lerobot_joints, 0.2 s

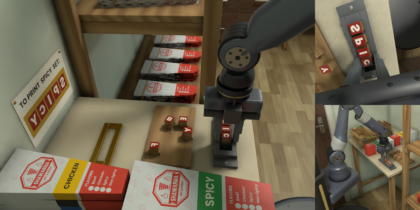R joints 34 27 108 0 45 81, 357 -198 34, 0 0 -100, -91 41 0, 29. Torso joints 423. Base. Camera 596 189 500, -16 -75 -64, -96 26 -6
{"j1.pos": 33.6, "j2.pos": 27.2, "j3.pos": 107.6, "j4.pos": 0.0, "j5.pos": 45.2, "j6.pos": 80.7, "grip.pos": 26, "t1.pos": 423.3, "forward.pos": 0.0, "left.pos": 0.0, "turn_left.pos": 0.0}

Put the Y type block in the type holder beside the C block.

{"j1.pos": 33.6, "j2.pos": 25.9, "j3.pos": 107.2, "j4.pos": 0.0, "j5.pos": 46.9, "j6.pos": 80.7, "grip.pos": 26, "t1.pos": 423.3, "forward.pos": -0.2, "left.pos": 0.0, "turn_left.pos": 0.0}
